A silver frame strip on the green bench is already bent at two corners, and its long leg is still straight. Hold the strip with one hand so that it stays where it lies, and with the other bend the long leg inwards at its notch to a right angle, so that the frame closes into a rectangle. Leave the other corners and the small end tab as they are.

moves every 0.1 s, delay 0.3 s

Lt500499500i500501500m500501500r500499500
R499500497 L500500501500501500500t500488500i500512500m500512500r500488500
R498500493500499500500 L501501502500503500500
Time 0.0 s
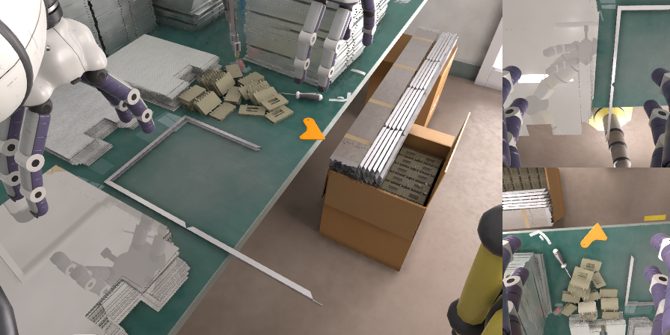C545 R547629470500600500443500418202t529383735i529616735m471616735r471384735e659565501 L427622379500600500557500582201t529617735i529383735m471383735r471617735e452557266

R495500485501498500500 L502502505500507500500t500490500i500511500m500511500r500489500
R491500476501498500500 L503504508500511500500t500494500i500511500m500511500r500489500
R488500467501497499500 L503505510500515500500t500495500i500511500m500511500r500489500
R487500463501496499500 L504506512500517500500t500494500i500511500m500511500r500489500
R486500460501496500500 L505506513500517500500t500493500i500511500m500511500r500489500
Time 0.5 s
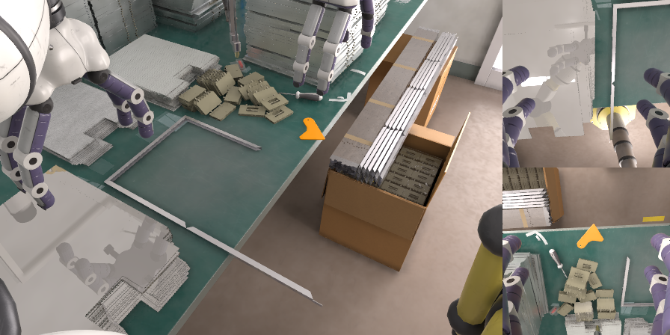C545 R546629465500600501445500417202t529383735i529616735m471616735r471384735e658564501 L428622381500600500563500577181t529604735i529397735m471397735r471603735e452558267

R485500459501496500500 L506506514500518500500t500492500i500511500m500511500r500489500e499503512
R485501460501496500500 L505506513501518501500t500492500i500511500m500511500r500489500e499502511
R486501460500496500500 L504506513501518501500t500492500i500504500m500504500r500496500e499503509
R486501459500495500500 L505505514501518500500t500491500i500504500m500504500r500496500e499504510
R485501459500495500500 L505506514501518500500t500491500i500504500m500504500r500496500
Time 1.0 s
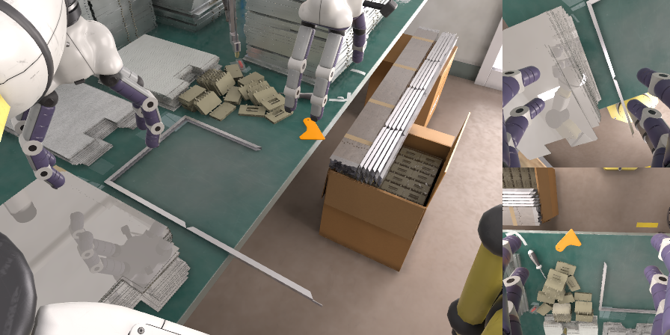C545 R538629444501600504450504413202t529383735i529616735m471616735r471384735e644559493 L430625388500600499585500552151t529592735i529415735m471415735r471585735e451560273

R485503459500496500500 L505506513500518500500t500502500i500502500m500502500r500498500
R486503459500496501500 L505506513500518500500t500497500i500511500m500511500r500488500
R486504461500496501500 L505506514501517500500t500497500i500501500m500501500r500499500
R486504460500496500500 L505506514501518500500t500494500
R485507459500496500500 L504506513501518501500
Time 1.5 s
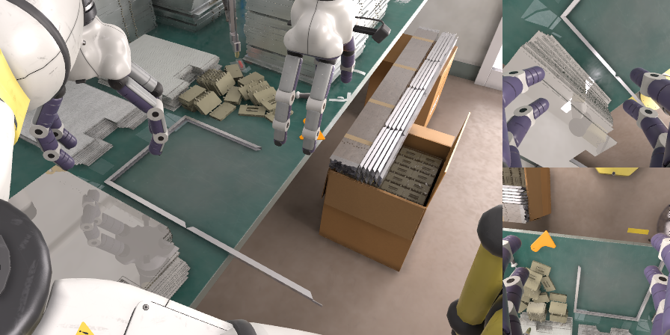C545 R529630420502600506458507409202t529383735i529616735m471616735r471384735e625555480 L433629396500600499599500515135t529584735i529423735m471423735r471577735e450563281

R486508461500496501500 L504506513501517501500e501501510
R486511460500495501500 L506506514501518500500
R486513462500496501500 L505508513500518500500
R487518464500496500500 L504513513500518500500
R488521465500496500500 L505517514501518500500
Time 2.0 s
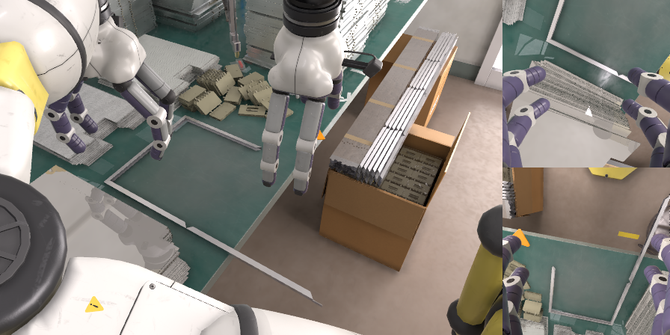C545 R522634398503600508465509407202t529383735i529616735m471616735r471384735e610554466 L436632403500600500598500480130t529578735i529423735m471423735r471577735e450566288

R489526469500497501500 L505524513501516501500
R490530473500497501500 L504534510501514501500e495513505
R492534478 L503541508501510500500
R494535484499498501500 L501544503501505500500
R497533490 L500541501
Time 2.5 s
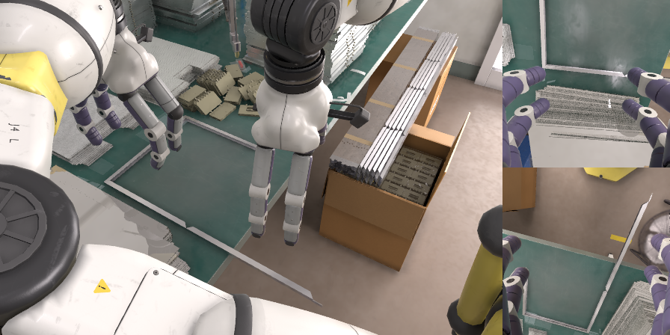C545 R515646380504599510471511405202t529383735i529616735m471616735r471384735e596558453 L438643410500600499586500449130t529578735i529423735m471422735r471578735e449572294

R499531495 L500538500
R499526498 L500532500e495511497
R499520499 L500526499
R500515499 L500518500
R500510500 L500512499
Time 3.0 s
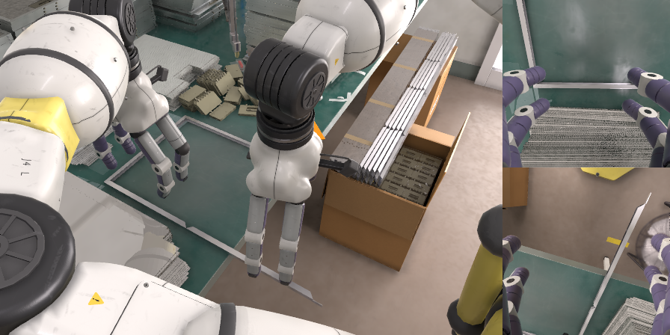C545 R513662375503599511473511404202t529383735i529616735m471616735r471384735e591564451 L439663411500600500584500445130t529578735i529423735m471422735r471578735e446580294

R500505500 L500506500
hold
hold
hold
hold
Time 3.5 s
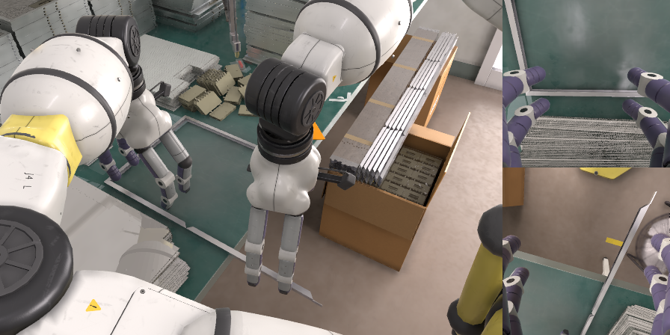C545 R513668374503599510473510404202t529383735i529616735m471616735r471384735e590567452 L439671411500600500584500445130t529578735i529423735m471422735r471578735e444584293

R500503500 L501503500
R501507500 L501506499
R501511500 L500509499
R500512500 L500510500
R500513500 L500511500
R500513501 L500511500
R501510500500499500500 L500509500
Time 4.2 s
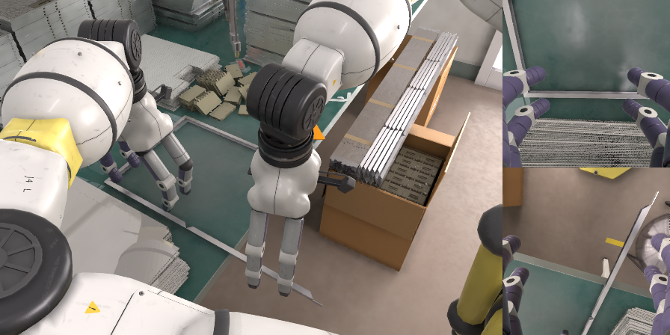C545 R513671374503599510473510404202t529383735i529616735m471616735r471384735e589568452 L439673411500600500584500445130t529578735i529423735m471422735r471578735e444585293

R500507500 L500507500
R500505500 L500505500
R500505500 L500506500
hold
hold
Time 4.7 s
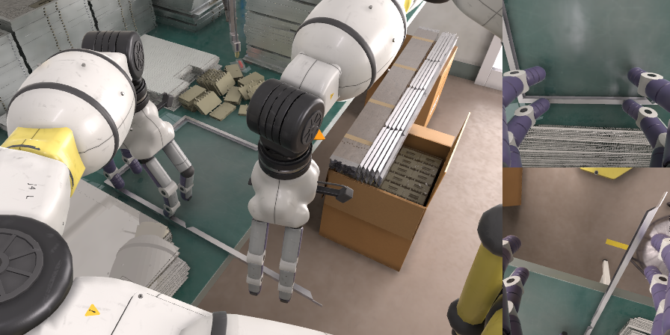C545 R513677374503599510474510404202t529383735i529616735m471616735r471384735e588571452 L439678411500600500584500445130t529578735i529423735m471422735r471578735e443587293

hold
R501500504500499500500
R501500508500496500500
R502500516500492500500
R503500524500489500500
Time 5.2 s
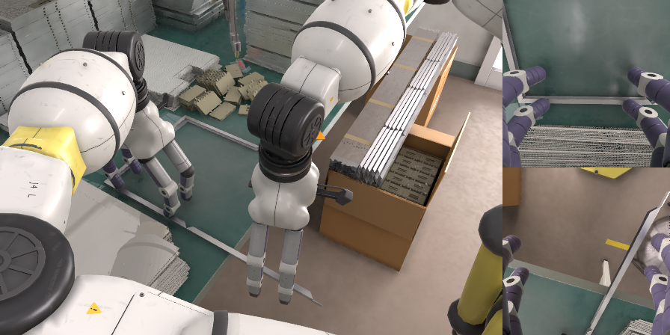C545 R513678374503599510474510404202t529383735i529616735m471616735r471384735e588571453 L439678411500600500584500445130t529578735i529423735m471422735r471578734e443587294

R504501532500486500500
R503501538500484500500
R501501542500484499500
R499500546501484499500
R494500548501484500500i500498501
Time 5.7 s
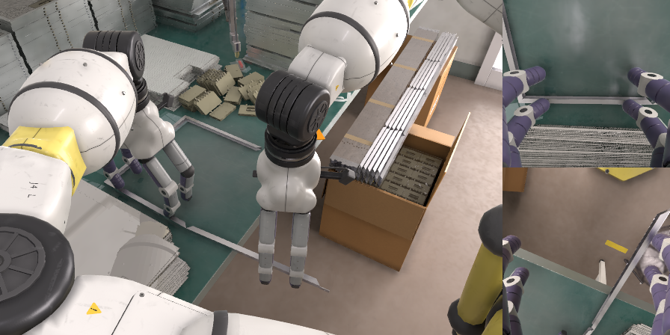C545 R515678387500599510494510401202t529383735i529618734m471616735r471384735e595573465 L439678411500600500584500445130t529578735i529423735m471422735r471578734e443587293

R491500548501484500500
R487501547501485500500
R482500547502485500500
R479501543501486500500
R474500542502486500500
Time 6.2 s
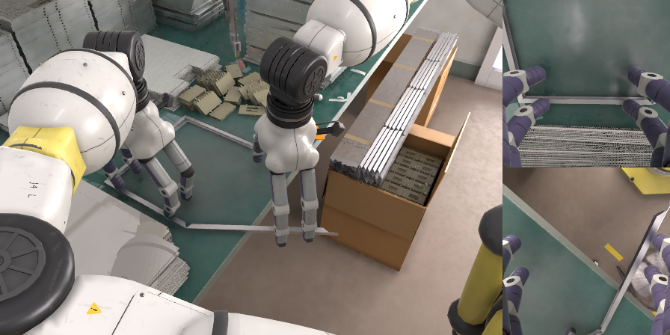C545 R512678412497600509527509404202t529383735i529617734m471616735r471384735e606579479 L439678411500600500584500445130t529578735i529423735m471422735r471578734e443587293

R470500540502486501500
R466500536502485502500
R462500532502484502500i500498500
R461501526502484502500 Lm500499500r500500501
R462501520502485502500
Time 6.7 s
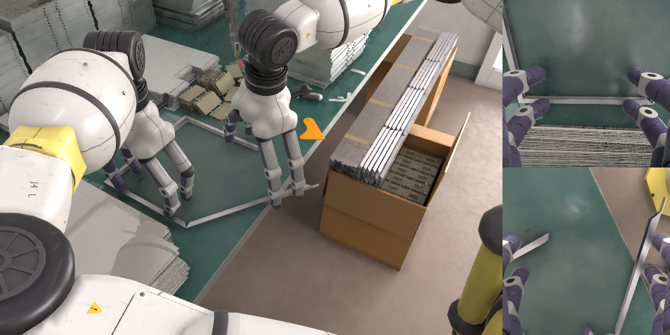C545 R499678435496600507554508416202t529383735i529617735m471616735r471384735e607587483 L439678411500600500584500445130t529578735i529423735m471422734r471578734e443587294

R465500515502487503500
R469500510503489503500
R474500506503490503500
R479500503502492503500i500500501
R483500502502494503500 Lr500501501
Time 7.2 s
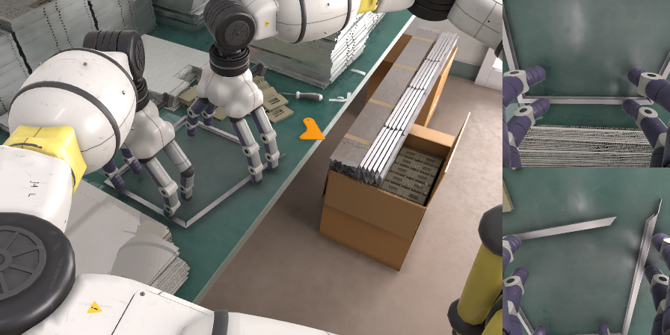C545 R480678447495600504576507436202t529383735i529616734m471616735r471384735e597594476 L439678411500600499584500445130t529578735i529423735m471422734r471578735e443587294

R488500500502496503500
R493500499
R497500500501500502500
hold
Lm500500501r500501500
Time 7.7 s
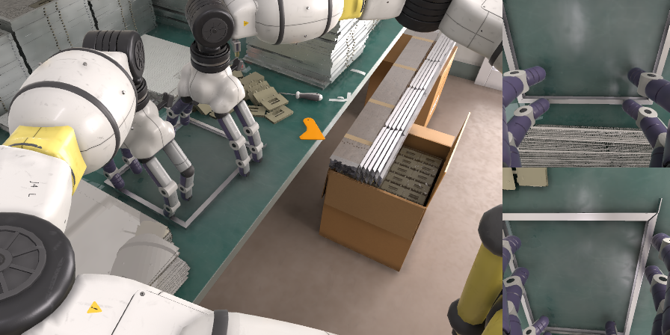C545 R471678449493600505584508446202t529383735i529617735m471617735r471384735e592596472 L439678411500600499584500445130t529578735i529423735m471422734r471578735e443587294

Ri500497501
Rm500498501
R501500498i500496501 Lr500501500
R504498496
R507493495 L500501499
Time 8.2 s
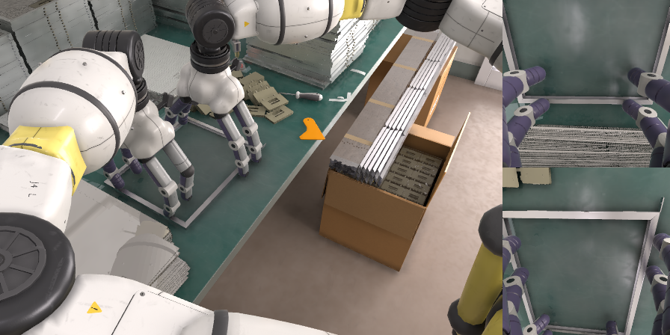C545 R471678449492600505584510447202t529383735i529618734m471618734r471384735e593595472 L439678411500600500584500445130t529578735i529423735m471422735r471578735e443587294

R509488494i500500499 L500495499t500506499i500493499m500492500r500508500
R511480493i500501500m500501500e508484503 L500485500t500517500i500482500m500478500r500522500e502491499
R512472492 L501476501t500525500i500473500m500470499r500528500e504487501
R513467492i500502500 L501470502i500477500m500478499e505486503
R512468492 L501469503t500512500m500490499
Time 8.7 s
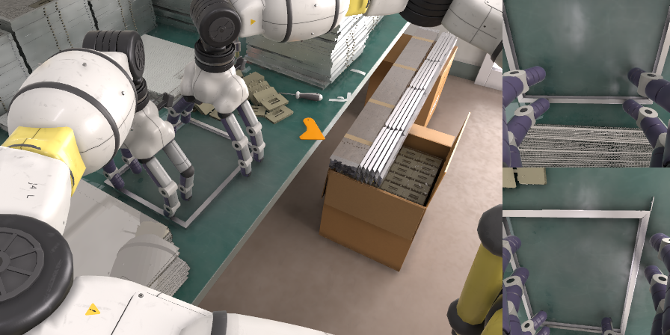C545 R474675447491599506584511446202t529383735i529615735m471616735r471384735e596591474 L439677411500600500584500445137t529582735i529419734m471418735r471582735e444585293

R511469493 L502467503t500507500
R510472493 L503468503t500506500
R507480496 L501475503t500501500
R505486497 L501483502
R503491497 L501489502
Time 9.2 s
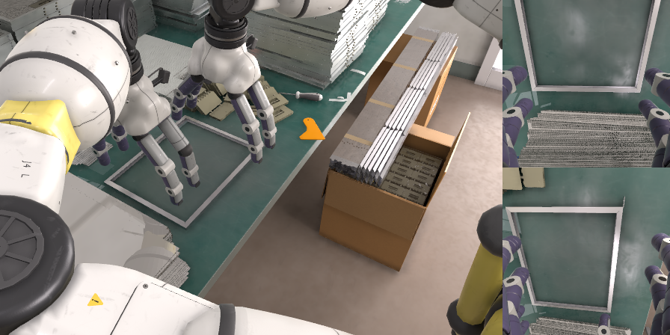C545 R481657442490599506584512447202t529383735i529617735m471617735r471384735e601581475 L440659412500600501584501445190t529608735i529393735m471392734r471607735e446578294

R503494498 L501493501
L500497501
R500500500
hold
hold
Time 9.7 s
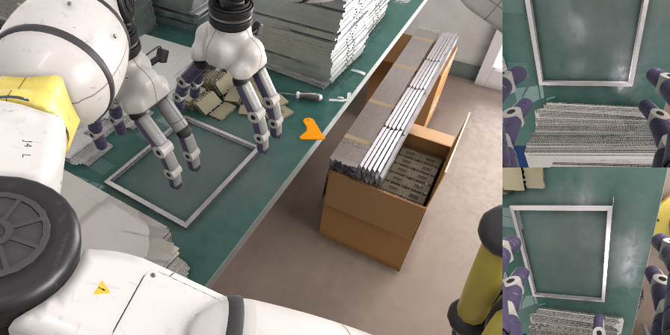C545 R483651441491599506584511447202t529383735i529617735m471617735r471384735e602578475 L440652413500600501584500445190t529608735i529393735m471392734r471607735e448576295

hold
hold
hold
hold
hold
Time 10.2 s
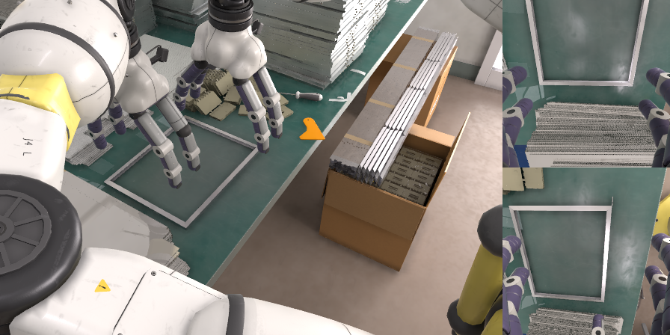C545 R483651441491599505584510447202t529383735i529617735m471617735r471384735e602578475 L440652413500600500584500445190t529608735i529393735m471392734r471607735e448576295

hold
hold
hold
hold
hold
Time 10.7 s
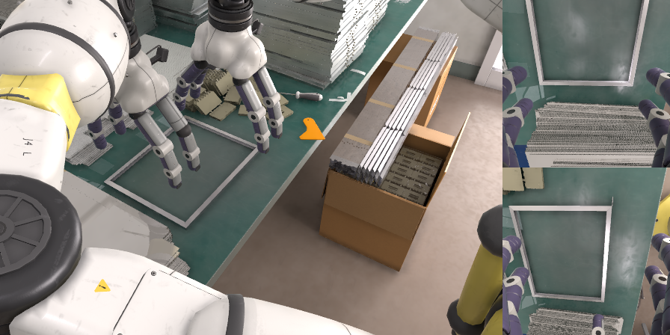C545 R483651441491599505584510447202t529383735i529617735m471617735r471384735e602578475 L440652413500600500584500445190t529608735i529393735m471392734r471607735e448576295

done
